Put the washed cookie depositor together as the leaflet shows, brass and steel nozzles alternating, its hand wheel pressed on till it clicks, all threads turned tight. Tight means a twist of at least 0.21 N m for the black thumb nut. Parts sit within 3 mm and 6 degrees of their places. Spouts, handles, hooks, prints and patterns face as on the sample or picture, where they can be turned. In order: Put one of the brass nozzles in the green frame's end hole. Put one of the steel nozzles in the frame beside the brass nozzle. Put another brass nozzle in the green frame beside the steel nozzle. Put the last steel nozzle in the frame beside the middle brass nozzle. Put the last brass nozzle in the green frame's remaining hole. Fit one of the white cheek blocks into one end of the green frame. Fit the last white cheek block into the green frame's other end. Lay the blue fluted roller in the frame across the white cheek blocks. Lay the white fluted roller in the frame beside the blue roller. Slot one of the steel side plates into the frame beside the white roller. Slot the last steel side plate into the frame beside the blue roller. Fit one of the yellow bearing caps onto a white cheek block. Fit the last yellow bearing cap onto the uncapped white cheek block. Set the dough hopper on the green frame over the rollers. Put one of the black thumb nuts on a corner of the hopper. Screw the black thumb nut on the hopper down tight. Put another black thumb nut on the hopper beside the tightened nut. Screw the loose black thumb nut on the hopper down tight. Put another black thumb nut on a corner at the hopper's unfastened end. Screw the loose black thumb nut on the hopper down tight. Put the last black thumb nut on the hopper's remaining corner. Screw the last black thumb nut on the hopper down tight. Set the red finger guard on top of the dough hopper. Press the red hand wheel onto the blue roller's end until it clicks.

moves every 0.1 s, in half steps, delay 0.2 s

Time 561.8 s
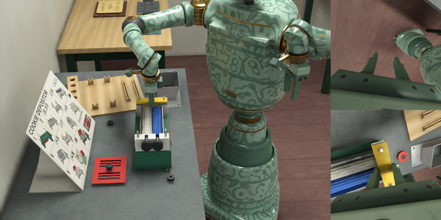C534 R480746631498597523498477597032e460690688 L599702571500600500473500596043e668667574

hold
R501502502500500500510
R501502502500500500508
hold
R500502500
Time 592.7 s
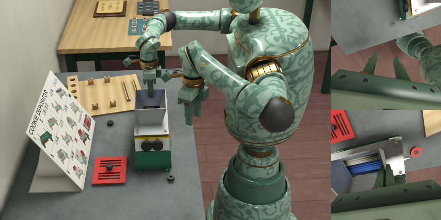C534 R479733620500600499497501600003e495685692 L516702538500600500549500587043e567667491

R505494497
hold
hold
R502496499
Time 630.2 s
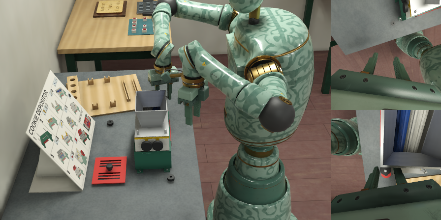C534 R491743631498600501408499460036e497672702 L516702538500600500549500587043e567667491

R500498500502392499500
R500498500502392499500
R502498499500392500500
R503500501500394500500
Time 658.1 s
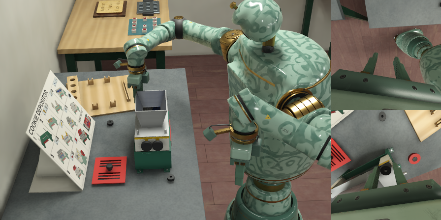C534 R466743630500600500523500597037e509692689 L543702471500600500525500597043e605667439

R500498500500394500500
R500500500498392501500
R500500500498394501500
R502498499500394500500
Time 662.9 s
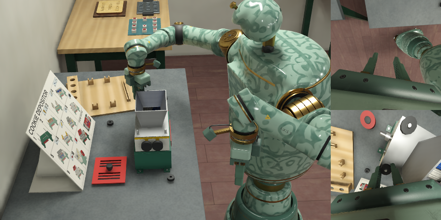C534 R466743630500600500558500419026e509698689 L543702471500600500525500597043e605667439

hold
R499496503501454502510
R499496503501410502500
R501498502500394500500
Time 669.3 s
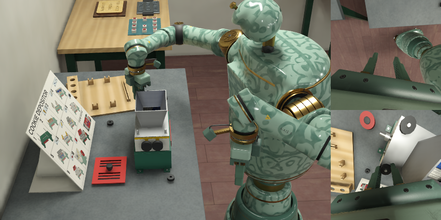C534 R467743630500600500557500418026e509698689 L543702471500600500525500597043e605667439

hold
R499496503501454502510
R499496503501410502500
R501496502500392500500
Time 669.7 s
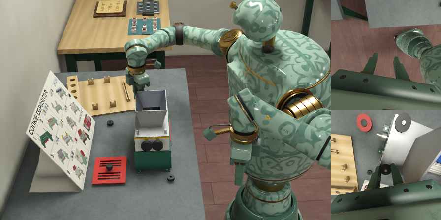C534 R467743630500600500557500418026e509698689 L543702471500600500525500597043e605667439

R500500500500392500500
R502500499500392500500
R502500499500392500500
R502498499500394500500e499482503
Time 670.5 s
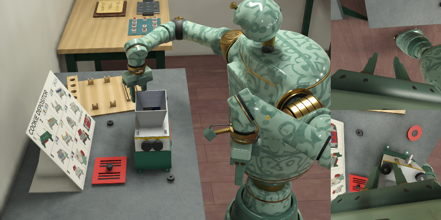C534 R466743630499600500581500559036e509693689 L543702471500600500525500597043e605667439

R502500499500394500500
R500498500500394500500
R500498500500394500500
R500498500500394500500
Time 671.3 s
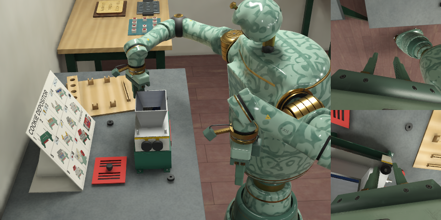C534 R466743630499600501446499584036e509689689 L543702471500600500525500597043e605667439

R502498499500392500500
R500498500500392500500e501486502
R502500499500394500500
R500500500500394500500
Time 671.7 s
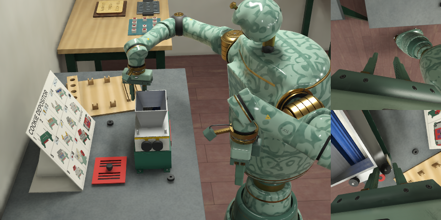C534 R466743630499600500400499509036e509688690 L543702471500600500525500597043e605667439

R500500500500394500500
R500498500500394500500
R502498499500392500500
R503500501500392500500
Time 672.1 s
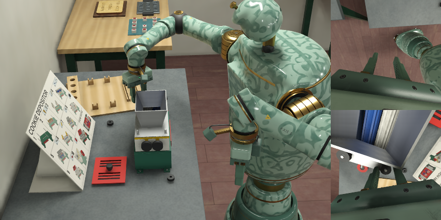C534 R466743630499600500418500443036e509686690 L543702471500600500525500597043e605667439

R500500500500400500500
R500500500500438500500
R500498500500478500500
hold
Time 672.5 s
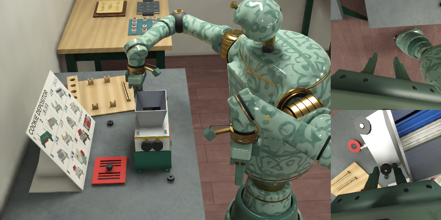C534 R466743630499600500489500401036e509685690 L543702471500600500525500597043e605667439

hold
R500500500500544500480
R500500500500586500500
R503500501500600500500
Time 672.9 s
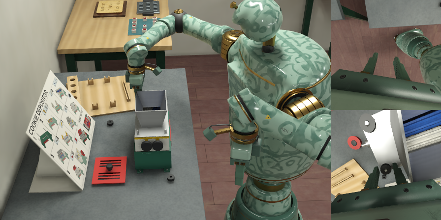C534 R466743630499600500489500401036e509685690 L543702471500600500525500597043e605667439

R503500501500602500500
R503498501500602500500e500500500
R502498499500602500500
R502498499500602500500
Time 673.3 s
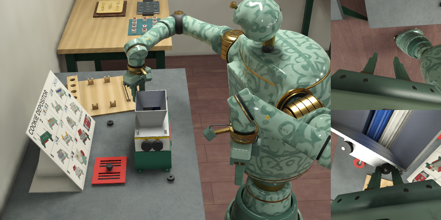C534 R466743630499600500424500435026e509686690 L543702471500600500525500597043e605667439

R502498499499602498500
R500498500499602498500
R500498500500600500500
R500498500500600500500
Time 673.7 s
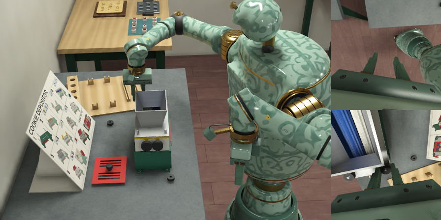C534 R466743630499600500400499496026e509687690 L543702471500600499525501597043e605667439

R500498500500602500500
R500498500500602500500
R500498500500602500500
R500498500500602500500
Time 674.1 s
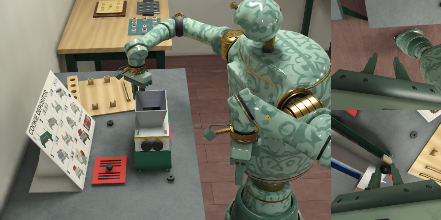C534 R467743630499600500432499573026e509689690 L543702471500600500525500597043e605667439

R498498501500602500500
R498498501500602500500
R498498501500602500500e501502502
R498498501500602500500
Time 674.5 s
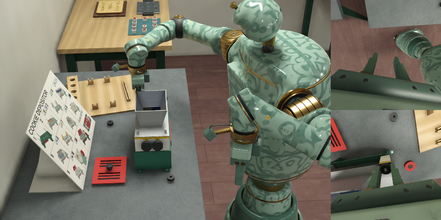C534 R467743630499600501502499600026e509691690 L543702471500600500525500597043e605667439

R499498503500602500500
R499498503500604500500
R501498502500604500500
R501498502500606500500
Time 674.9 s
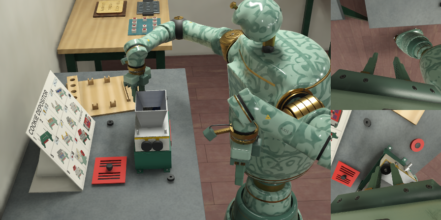C534 R466743630499600500569500572025e509692689 L543702471500600500525500597043e605667439

R500498500500600500500
R500498500500566500500
R500498500
hold
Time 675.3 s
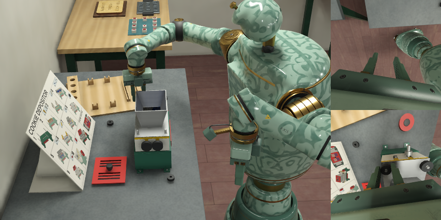C534 R466743630499600500599500510028e509694689 L543702471500600500525500597043e605667439

hold
R500498500500526500500
R500498500500548500500
R500498500500536500500
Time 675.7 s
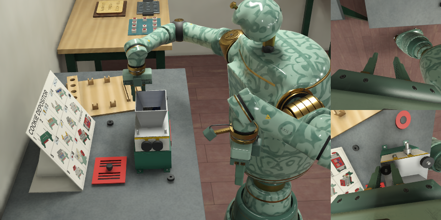C534 R466743630500600500600500503026e509694689 L543702471500600500525500597043e605667439

R499498498
hold
hold
R499498498498504501512
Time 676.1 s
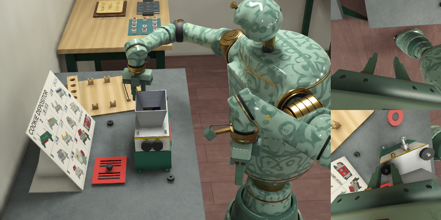C534 R467743630500600500599500484025e509695689 L543702471500600499525501597043e605667439

hold
R502500499500502500500
hold
R503484501
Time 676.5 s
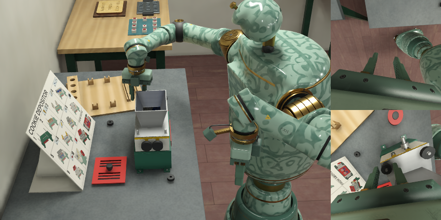C534 R466743630499600500598501482037e509695689 L543702471500600500525500597043e605667439

R502454499
R505424489
R511402470
R518408452500488500500
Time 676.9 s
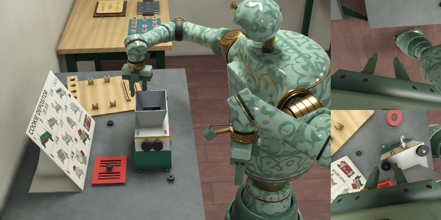C534 R467736630499600500598501482037e509694689 L543702471500600500525500597043e605667439

R525436437500466500500
R527466433500442500500
R524484440499422498500
R523494445499412498500
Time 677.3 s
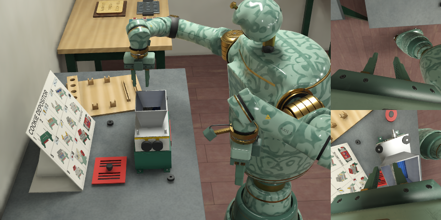C534 R471720619499600500600501499037e502687683 L543702471500600499525501597043e605667439

R522498451500408500500
R519498453500408500500
R518498456499408498500
R517500457497408499500
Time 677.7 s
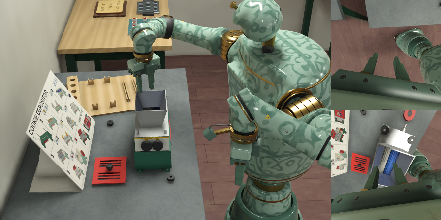C534 R476718607499600500579500561037e496684675 L543702471500600499525501597043e605667439

R518500459497410499500
R519500460498410501500
R516498460498408501500
R516498460500408500500
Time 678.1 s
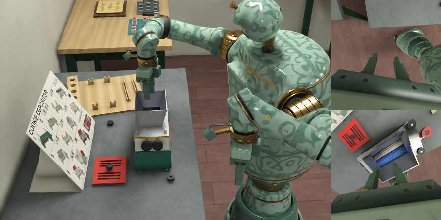C534 R480718598500600500522500597037e492681669 L543702471500600499525501597043e605667439

R517498462499408498500
R517500462497408499500
R516500460498408501500
R516500460498410501500
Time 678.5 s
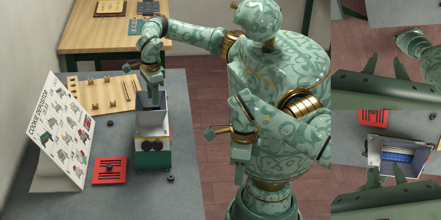C534 R483718589501600500454500589037e488677661 L543702471500600499525500597043e605667439

R517498457497410499500
R518498456497408499500
R520498455498408501500
R521502452498408501500
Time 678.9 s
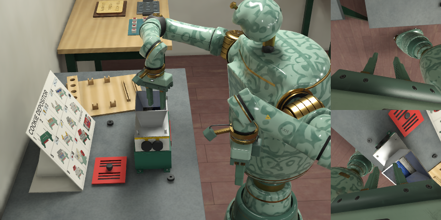C534 R487718580500600500408500539037e486674653 L543702471500600499525501597043e605667439

R521504449498408501500
R524514443498418501500
R526528436499434498500
R526554436499458498500
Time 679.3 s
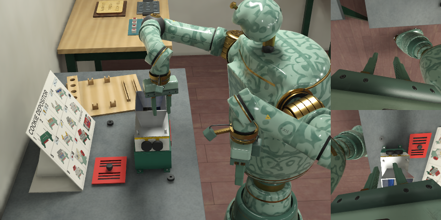C534 R491719569500600500404500472037e484670643 L543702471500600499525501597043e605667439

R522586444500482500500
R517610462
R509622484
R503626498
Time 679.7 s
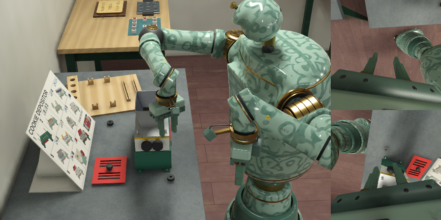C534 R496734556500600501415501447037e482675628 L543702471500600499525501597043e605667439

R501628502
R501614502
R501588502
R501556502
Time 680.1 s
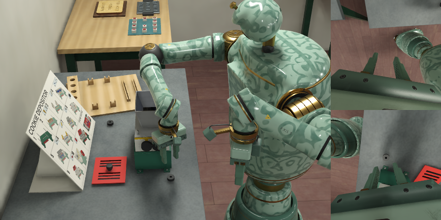C534 R497758555500600501415501447037e482691625 L543702471500600499525501597043e605667439

R501524502
R499504503
hold
hold
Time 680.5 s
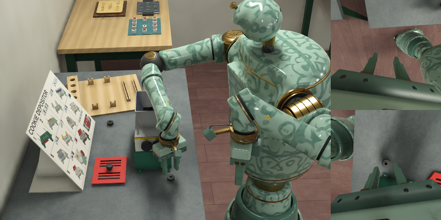C534 R497771555500600501415500448037e483699624 L543702471500600500525500597043e605667439

R499526503498500501513e503524505
R499550503
R499550503
R500536500
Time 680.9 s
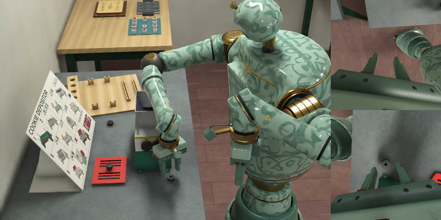C534 R497773555500600500415500448049e483701625 L543702471500600500525500597043e605667439

R502518499
R504508502
hold
hold
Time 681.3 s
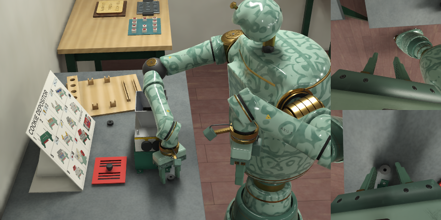C534 R496781555499600500415499448050e484706624 L543702471500600499525501597043e605667439

R504502502501500497466
hold
hold
hold
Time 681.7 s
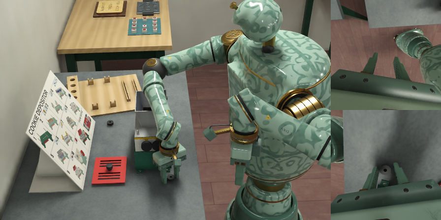C534 R497781555500600500415500448027e484706624 L543702471500600500525500597043e605667439

R502496503
R501472502
R499440503
R498410501
R501394502
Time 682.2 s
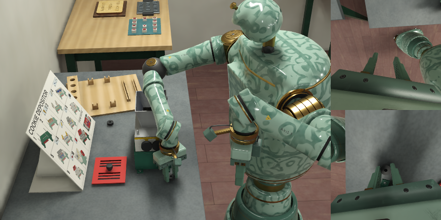C534 R497779555500600500415500448025e484705624 L543702471500600500525500597043e605667439

R501388504
R498390511
R496398519
R495414528500494500500
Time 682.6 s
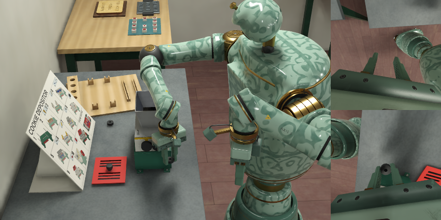C534 R497758556500600500415500448025e481691627 L543702471500600500525500597043e605667439

R496440529500466500500
R497462524500436500500e504468527
R497478521500420500500e504478519
R496484519500416500500
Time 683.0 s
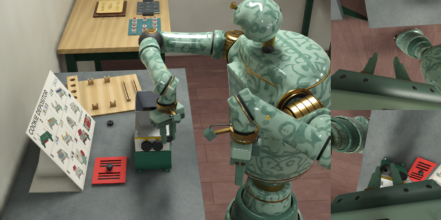C534 R496740560500600499417500444025e482679633 L543702471500600500525500597043e605667439

R497488521498414501500
R497488521498412501500
R497488521500412500500
R496488522500414500500
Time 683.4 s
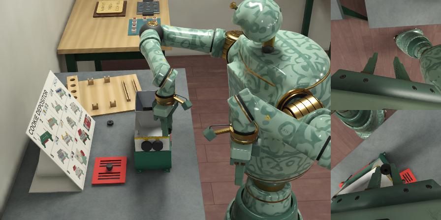C534 R495735565500600500471500404025e482674637 L543702471500600500525500597043e605667439

R496488527500418500500
R496490529500428500500
R496508529500456500500
R498526526500484500500
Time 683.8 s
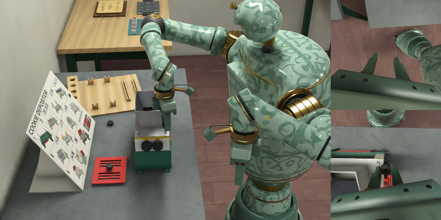C534 R494733570500600500534500406025e484669642 L543702471500600500525500597043e605667439

R499522513
hold
hold
R501498502
